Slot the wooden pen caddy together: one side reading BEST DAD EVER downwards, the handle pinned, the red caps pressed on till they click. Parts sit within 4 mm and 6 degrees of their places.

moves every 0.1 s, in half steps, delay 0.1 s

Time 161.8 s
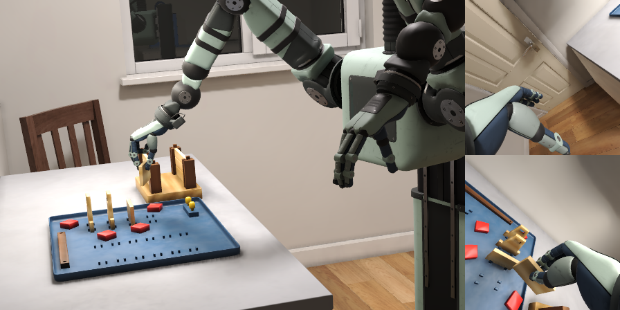C512 R441597709489599502402489518005t512529606i518546606m503546606r492534555e507500677 L546567526501600500587500550081t513510603i518411604m503411605r489410602e574489594

R502470550500548500500
R506472548500548500500e507506469
R511476547501546503500
R516480547502546501500
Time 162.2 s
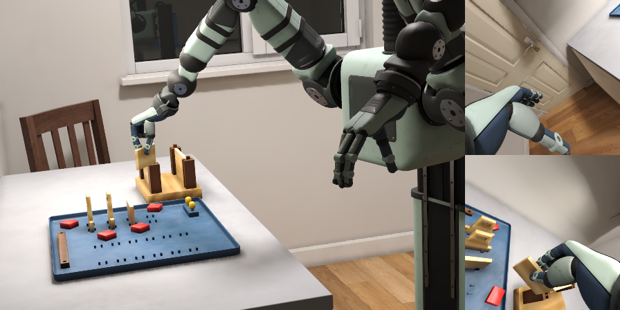C512 R441591720489599506415488552005t512529606i518546606m503546606r492534555e509500671 L546567526501600500587500550081t513510603i518411604m503411605r489410602e574489594

R518484546500546500500
R521488546499546502500
R527490545502546501500
R530494539502546501500
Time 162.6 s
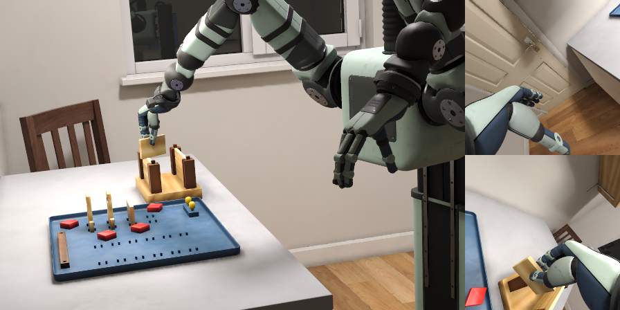C512 R446588731491599510439487578005t512529606i518546606m503546606r492534555e509502669 L546567526501600500587500550081t513510603i518411604m503411605r489410602e574489594

R528500534502542501500
R527508528500536500500
R524518522500528500500
R518524516500520500500
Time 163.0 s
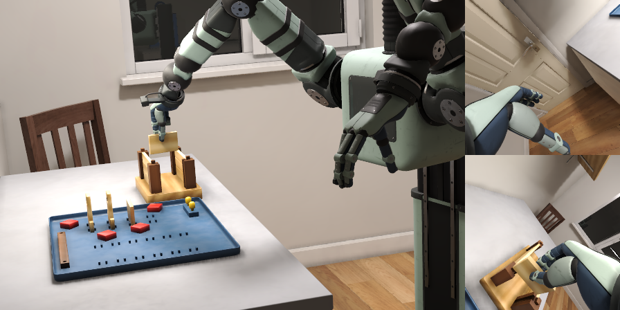C512 R452589738494599512465486593005t512529606i518546606m503546606r492534555e507504668 L546567526501600500587500550081t513510603i518411604m503411605r489410602e574489594

R511524509500512500500
R505520503
R503510499
hold
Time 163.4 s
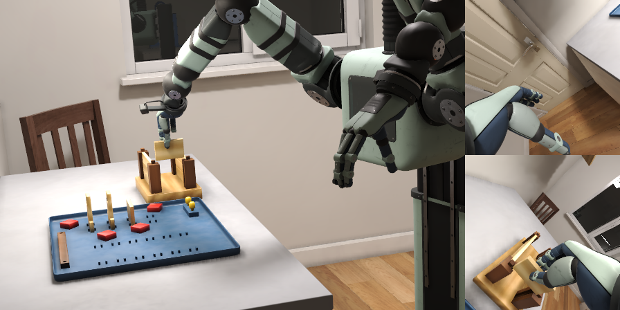C512 R453594739495599513472486595005t512529606i518546606m503546606r492534555e504507669 L546567526501600500587500550081t513510603i518411604m503411605r489410602e574489594

hold
hold
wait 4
R502498508494496499500
R502498515488494497500
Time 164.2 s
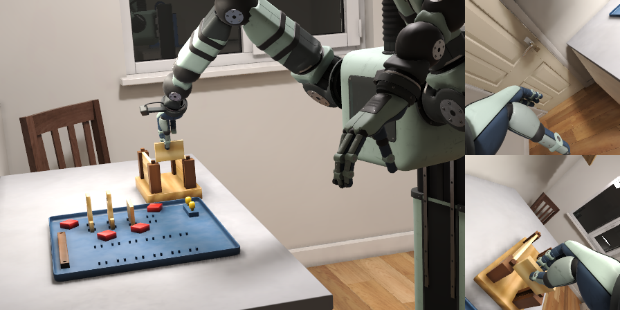C512 R453594739495599513471487595005t512529606i518546606m503546606r492534555e504506670 L546567526501600500587500550081t513510603i518411604m503411605r489410602e574489594

R502502513
R501504506
R502504501
R502504501500500500500
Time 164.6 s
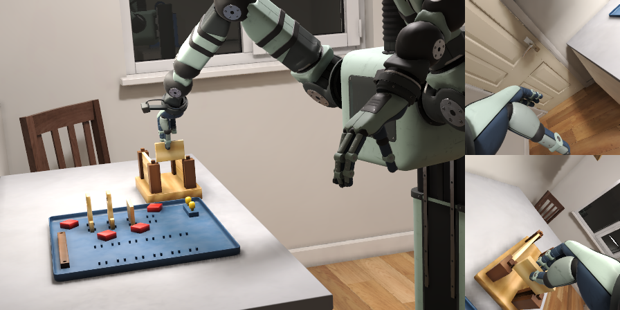C512 R453595741496600507469492595005t512529606i518546606m503546606r492534555e503505673 L546567526501600500587500550081t513510603i518411604m503411605r489410602e574489594

R502504501
R502504501
R502504501
R503502499
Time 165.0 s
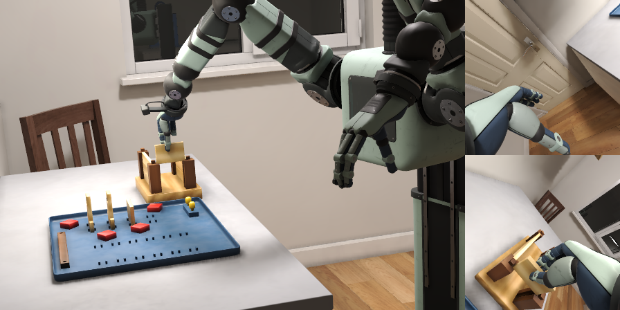C512 R453596741496600507469492595005t512529606i518546606m503546606r492534555e503506674 L546567526501600500587500550081t513510603i518411604m503411605r489410602e574489594

hold
hold
hold
R503508499
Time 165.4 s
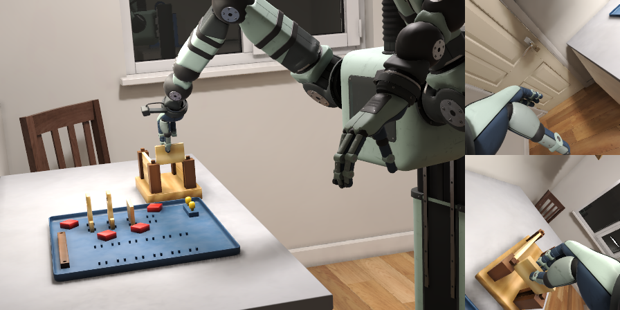C512 R453596741496600507469492595005t512529606i518546606m503546606r492534555e503506674 L546567526501600500587500550081t513510603i518411604m503411605r489410602e574489594

R504518500499500502500
R504532500
R502544501
R502548501e473536498
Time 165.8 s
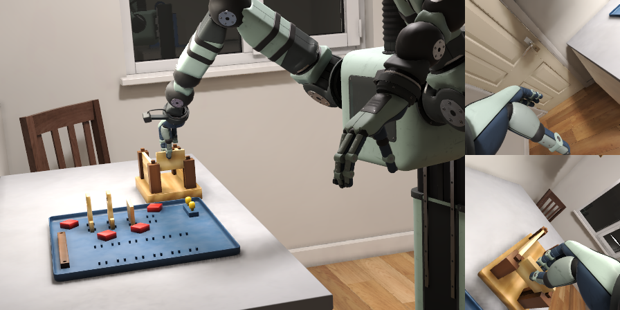C512 R454603741496600507469492595005t512529606i518546606m503546606r492534555e499509674 L546567526501600500587500550081t513510603i518411604m503411605r489410602e574489594

R502548501e474536496
R503540499
R504530500
R504520500
